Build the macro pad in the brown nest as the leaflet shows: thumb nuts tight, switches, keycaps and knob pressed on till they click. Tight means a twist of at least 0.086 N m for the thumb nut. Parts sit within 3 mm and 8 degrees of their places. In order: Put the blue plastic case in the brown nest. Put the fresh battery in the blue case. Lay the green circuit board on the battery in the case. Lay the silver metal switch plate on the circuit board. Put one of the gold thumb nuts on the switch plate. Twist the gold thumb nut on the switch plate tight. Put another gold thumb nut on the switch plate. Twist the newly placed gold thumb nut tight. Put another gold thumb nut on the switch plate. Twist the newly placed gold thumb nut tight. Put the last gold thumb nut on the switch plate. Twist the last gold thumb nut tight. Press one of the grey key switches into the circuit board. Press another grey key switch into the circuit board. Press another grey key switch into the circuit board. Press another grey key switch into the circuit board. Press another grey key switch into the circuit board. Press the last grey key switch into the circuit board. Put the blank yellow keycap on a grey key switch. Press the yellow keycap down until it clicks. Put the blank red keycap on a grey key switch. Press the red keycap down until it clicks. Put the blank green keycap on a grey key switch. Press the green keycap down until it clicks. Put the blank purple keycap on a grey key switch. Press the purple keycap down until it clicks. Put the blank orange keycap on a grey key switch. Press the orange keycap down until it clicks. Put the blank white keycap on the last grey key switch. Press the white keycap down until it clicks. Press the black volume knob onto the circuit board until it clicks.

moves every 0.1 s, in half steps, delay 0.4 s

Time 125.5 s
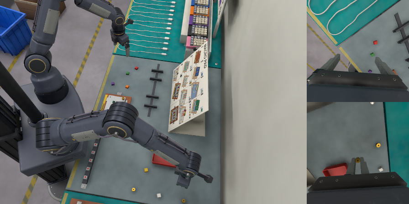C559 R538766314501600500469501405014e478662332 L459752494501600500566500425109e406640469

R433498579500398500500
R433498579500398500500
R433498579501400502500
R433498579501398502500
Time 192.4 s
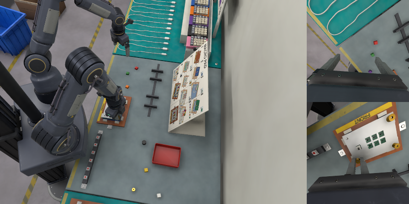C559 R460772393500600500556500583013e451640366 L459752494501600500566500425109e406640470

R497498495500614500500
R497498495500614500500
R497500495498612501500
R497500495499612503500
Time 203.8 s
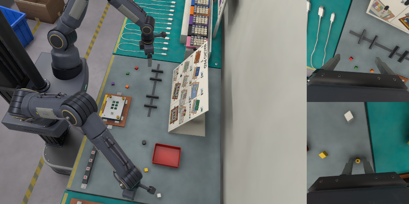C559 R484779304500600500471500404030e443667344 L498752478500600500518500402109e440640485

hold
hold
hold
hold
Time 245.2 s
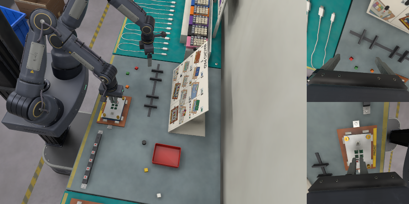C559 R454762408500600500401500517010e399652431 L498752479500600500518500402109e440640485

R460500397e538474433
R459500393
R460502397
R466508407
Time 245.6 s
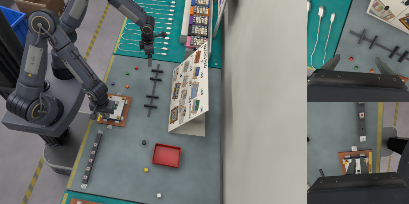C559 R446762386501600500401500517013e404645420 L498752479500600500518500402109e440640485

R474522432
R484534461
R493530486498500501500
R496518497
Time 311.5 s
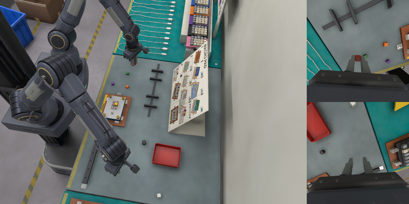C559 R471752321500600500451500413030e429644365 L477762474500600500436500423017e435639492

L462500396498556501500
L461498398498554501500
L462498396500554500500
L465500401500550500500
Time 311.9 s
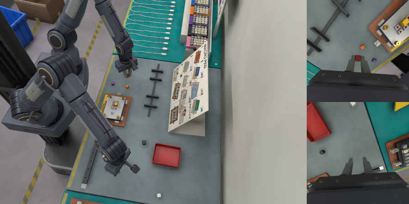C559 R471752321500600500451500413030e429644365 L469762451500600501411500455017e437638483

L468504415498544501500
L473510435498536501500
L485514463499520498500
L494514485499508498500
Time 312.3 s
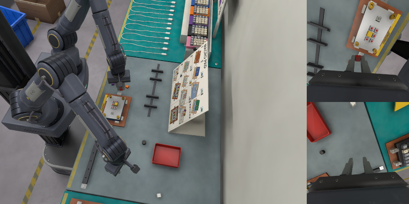C559 R471752321500600500451500413030e429644365 L461762428500600501400500494017e440640472

L498508496
hold
L499500503
hold
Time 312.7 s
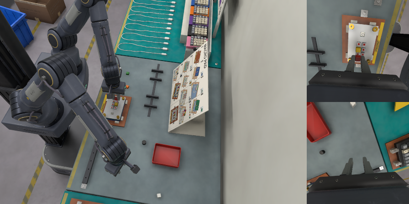C559 R471752321500600501451500413030e429644365 L457764416500600500401500516017e443643462

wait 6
L499512503
L499526503
L499526503
L498516501
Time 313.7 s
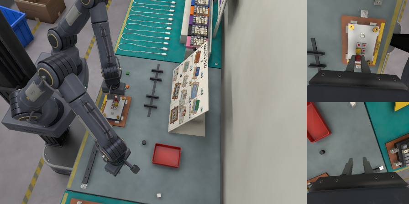C559 R471752321500600501451500413030e429644365 L457765416500600500401500516017e444643461

hold
L498502501500502500500
L498500501
hold
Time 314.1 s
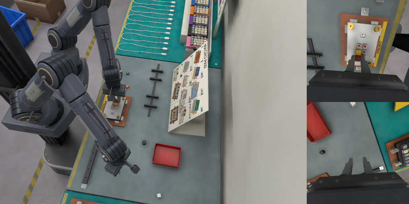C559 R471752321500600501451500413030e429644365 L457769416500600500401500516017e446645458

L498498501500500500510
L498498501500500500506
hold
hold
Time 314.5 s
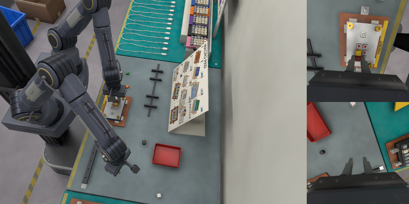C559 R471752321500600501451500413030e429644365 L457770417500600500401500517017e446646458

hold
hold
hold
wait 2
L498484501
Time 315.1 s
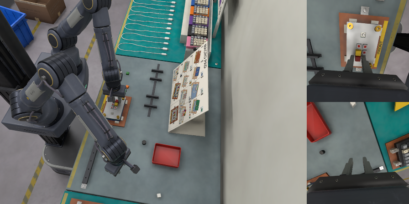C559 R471752321500600501451500413030e429644365 L457770417500600500401500517023e446646458

L498470501498500501477
L498476501
hold
hold
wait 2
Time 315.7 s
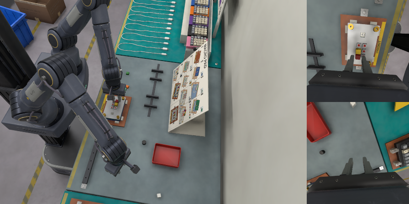C559 R471752321500600501451500413030e429644365 L457766416500600500401500516023e445644460

hold
L498504501
L498510501
L498514501
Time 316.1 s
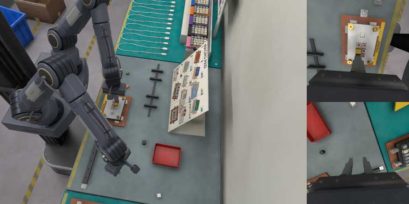C559 R471752321500600501451500413030e429644365 L457766416499600500401500517000e445644461

L498514501
L498512501
L499516503
hold
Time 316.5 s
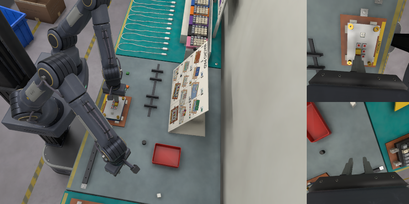C559 R471752321500600501451500413030e429644365 L457768416500600500401500517000e445645460

hold
L499482512
L503456528500498500530
L507456557
L512478588
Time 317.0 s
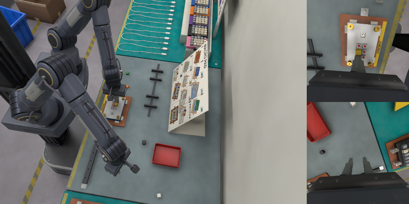C559 R471752321500600501451500413030e429644365 L457769416500600500401500517000e446645459

L518494601
L518498601
L516498602
L517498604
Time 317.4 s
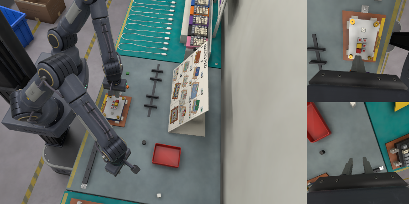C559 R471752321500600501451500413030e429644365 L458762422500600500401500516000e442641468

L518500601
L516502602
L514512589
L512526577
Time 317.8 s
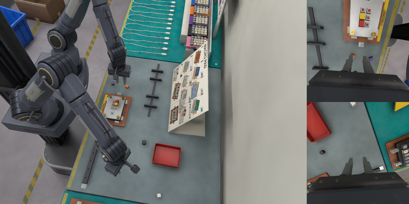C559 R471752321500600501451500413030e429644365 L462762442500600499401500516030e438639484

L508536550
L502538521
L500528504
L499516498
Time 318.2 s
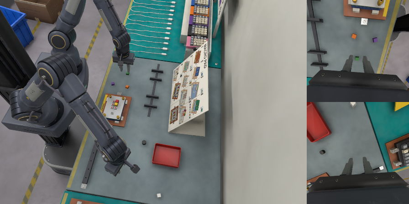C559 R471752321500600501451500413030e429644365 L466763466500600499401500516030e434639495

L499506498
hold
hold
hold
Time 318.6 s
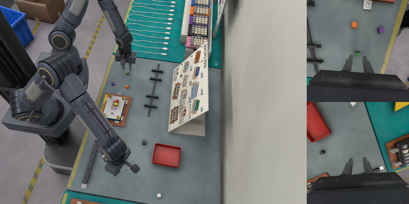C559 R471752321500600500451500413030e429644365 L467771473499600499401499516030e439643497

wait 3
L496522502500504500496
L496542502
L496540502502502499496
L498526501
L498512501
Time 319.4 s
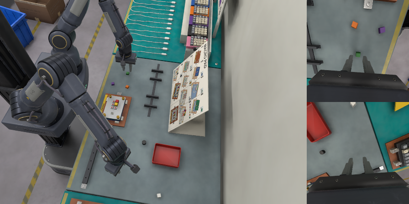C559 R471752321500600500451500413030e429644365 L468771472500600500401500516030e439644496

L498506501
hold
L500500500500500500497
hold
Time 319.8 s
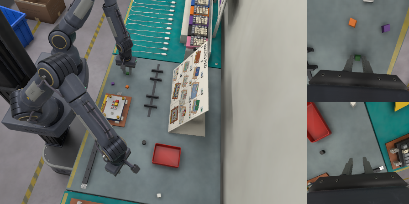C559 R471752321500600500451500413030e429644365 L467779473500600500402500518026e446648493

hold
hold
L497500499500500500496
hold
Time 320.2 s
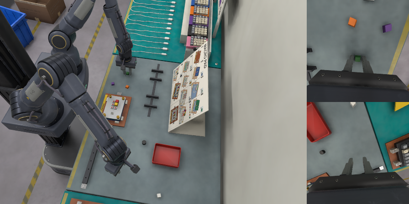C559 R471752321500600500451500413030e429644365 L467780473500600500402500518026e447649493

L497498499500500500496
L498498501
L498500501500500500496
L498500501
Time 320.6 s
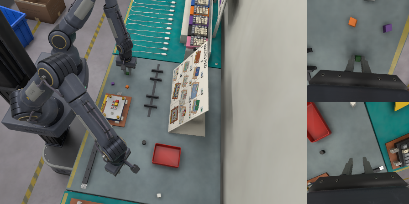C559 R471752321500600500451500413030e429644365 L467780473500600500402500518019e447649493

L498500501500500500496
L498500501500500500505
hold
hold
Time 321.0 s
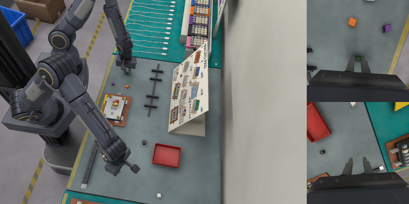C559 R471752321500600500451500413030e429644365 L467780473500600500402500518017e447649493

L498466501
L497432499
L495416489
L492422475
L489448443
L484478412
L481496397500500500500
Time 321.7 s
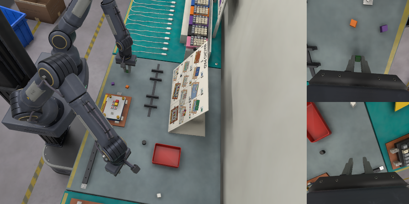C559 R471752321500600500451500413030e429644365 L467773473500600500402500518017e441644496

L480500396
L480500396
L478498396
L477498395498498501500
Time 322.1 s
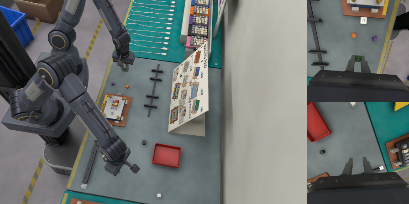C559 R471752321500600500451500413030e429644365 L465762461500600501402500518017e434639493

L479498398
L481500397
L480500400
L484504416
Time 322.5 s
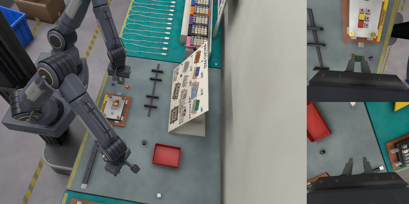C559 R471752321500600500451500413030e429644365 L462762441500600501402500518017e440640479

L488510437
L492514466
L496514488
hold
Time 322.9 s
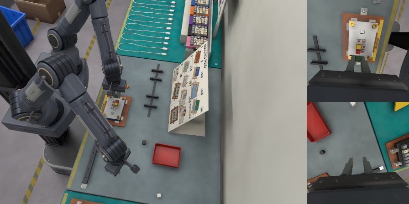C559 R471752321500600500451500413030e429644365 L457762416500600500401499517017e443642463

hold
hold
hold
L498500501
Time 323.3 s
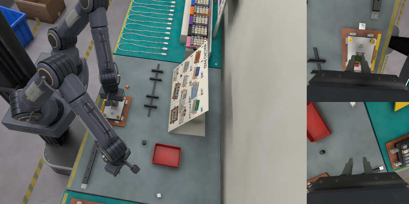C559 R471752321500600501451500413030e429644365 L455765407500600500401500517017e445645455

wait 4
L499512503
L499526503
L498526501
L497516499
L498506501
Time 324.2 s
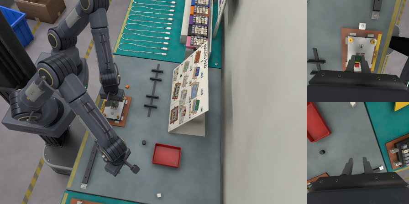C559 R471752321500600501451500413030e429644365 L456765407500600500401500517017e445645455

L499502503
hold
hold
hold
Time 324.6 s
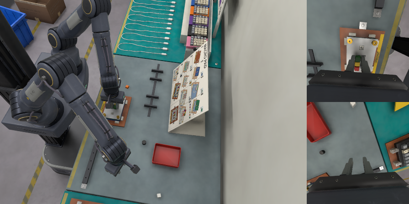C559 R471752321500600501451500413030e429644365 L456770407499600500401500517017e447648452

hold
L498498501499500498510
L498498501499500498506
L498498501500500500500
hold
L498500501
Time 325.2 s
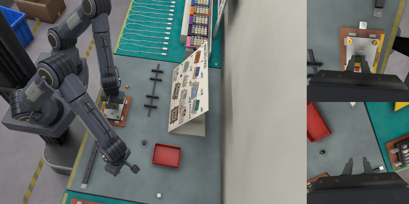C559 R471752321500600501451500413030e429644365 L456770407500600500401500517017e447648452

hold
hold
hold
hold
hold
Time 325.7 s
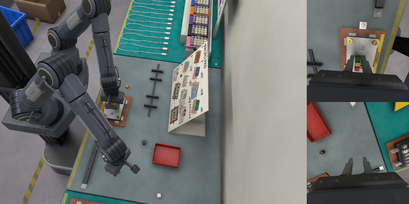C559 R471752321500600501451500413030e429644365 L456770407500600500401500517023e447648452

L499482503
L499470503500500500477
L498478501
L498492501
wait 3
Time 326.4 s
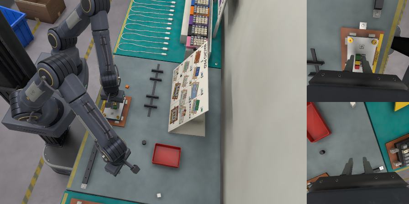C559 R471752321500600501451500413030e429644365 L456767407500600500401500517023e445646454

hold
L498504501
L498510501
L498514501
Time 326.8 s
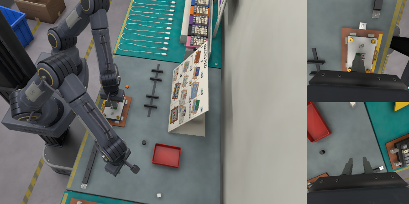C559 R471752321500600501451500413030e429644365 L456766407500600500401500517000e445646454

L498512501
L498512501
L498516501
hold
hold
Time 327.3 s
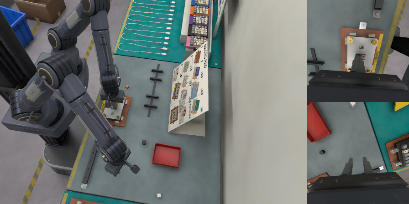C559 R471752321500600501451500413030e429644365 L456768407500600500401500517000e446647453

L496482513500490500500
L494456528500474500530
L487458558500442500500
L482478588500414500500
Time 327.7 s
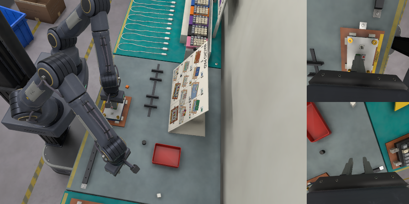C559 R471752321500600500451500413030e429644365 L456769407500600500401500517000e446647453

L480492600500402500500
L481498602500400500500
L480500605500398500500
L479500603500400500500
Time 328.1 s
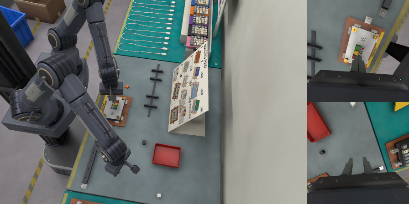C559 R471752321500600501451500413030e429644365 L454762416500600500401500485007e441641459

L482510592500408500500
L483524581502420499500
L490536550502450499500
L495540521500480500500
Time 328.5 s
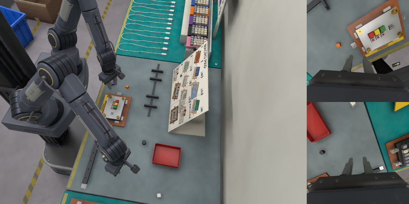C559 R471752321500600501451500413030e429644365 L450762438500600500438500422030e431634467

L497532508501494502500
L499516503
L498506501
hold
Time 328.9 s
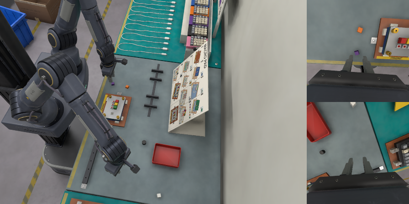C559 R471752321500600500451500413030e429644365 L447768452500600500482500402030e430633469

hold
hold
hold
hold
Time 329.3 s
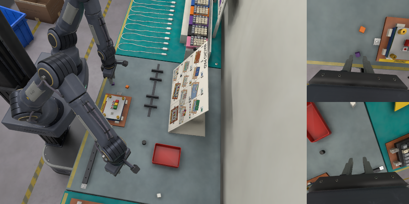C559 R471752321500600500451500413030e429644365 L447771453500600500484500401030e435636465

hold
L496506500500462500496
L491516500500430500500
L494526501500446500496
L496534502
L498530501499496498496
L498520501
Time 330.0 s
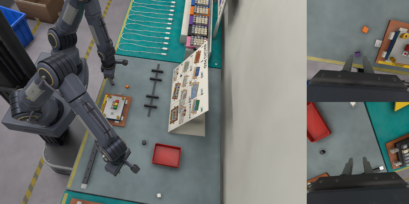C559 R471752321500600500451500413030e429644365 L447773453499600500503500400030e435637463

L498512501
L498506501500502500496
L498502501500502500496
L498500501500500500496
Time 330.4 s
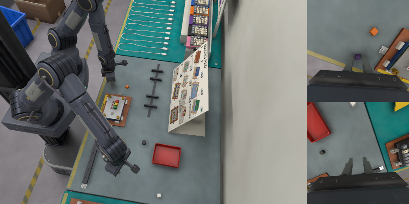C559 R471752321500600500451500413030e429644365 L446779453500600500519500402026e441642457

L498500501500500500496
L498498501500500500496
hold
L498500501500500500496
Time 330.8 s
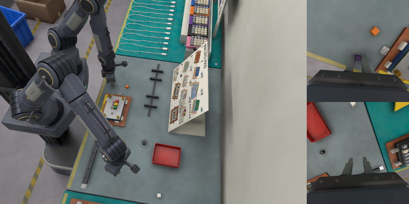C559 R471752321500600501451500413030e429644365 L446780453500600500518500402018e443643455

L498500501500500500505
hold
hold
L498464501
L499428498
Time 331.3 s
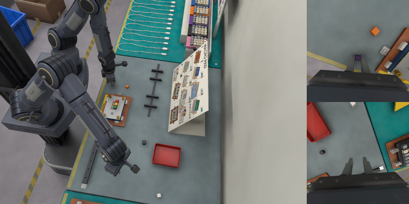C559 R471752321500600501451500413030e429644365 L446780453500600500518500402017e443643455

L500412487500504500500
L502424470500510500500
L510452436500518500500
L514480405500526500500
L516496391500530500500
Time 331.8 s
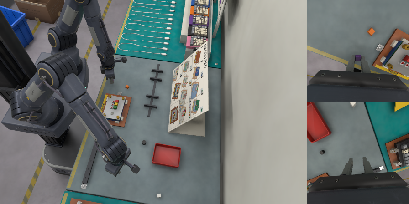C559 R471752321500600501451500413030e429644365 L446770452500600500518500402017e435637461

L514500392500530500500
L512504409500526500500
L509508430498520501500e522522464
L504514460497512499500e522518477
